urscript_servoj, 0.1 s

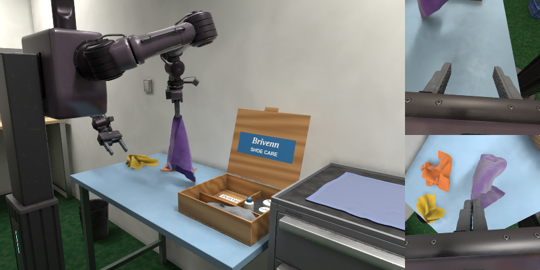R joints 113 34 -106 110 -69 8 26, 482 -69 343, 18 16 -97, -59 -77 -24, 2. L joints 15 77 -51 102 -44 34 16, 346 224 147, 0 -82 -57, -100 0 0, 68. Torso joints 862. Base. Camera -363 -1035 523, 71 68 -21, 69 -72 0
servoj([1.9646, 0.5919, -1.8501, 1.9254, -1.2028, 0.1398, 0.4474]) # right
rq_move(251) # right
servoj([0.2655, 1.3399, -0.8845, 1.7883, -0.7626, 0.5939, 0.2782]) # left
rq_move(97) # left
set_torso([0.862])
set_base([0.000, 0.000, 0.0000])

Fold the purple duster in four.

servoj([2.0030, 0.6140, -1.8328, 1.9809, -1.2094, 0.1614, 0.3311]) # right
rq_move(255) # right
servoj([0.2918, 1.3279, -0.8756, 1.7789, -0.7930, 0.6007, 0.2880]) # left
set_base([0.000, 0.000, -0.0001])
